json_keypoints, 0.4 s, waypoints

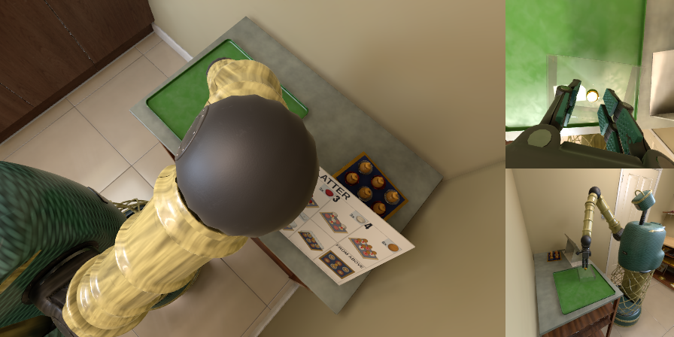R 610 -96 124, 1 1 -100, -47 -88 -1, 42. Base. Camera 327 -379 930, 25 15 -96, 63 -78 4
{"arm": {"points": [608.5, -97.0, 244.5, 624.5, -69.1, 124.8, 595.7, -123.5, 124.1]}, "base": [0.0, 0.0, 0.000]}

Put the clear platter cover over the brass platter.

{"arm": {"points": [608.6, -97.2, 233.6, 624.5, -69.2, 113.9, 595.8, -123.7, 113.2]}}
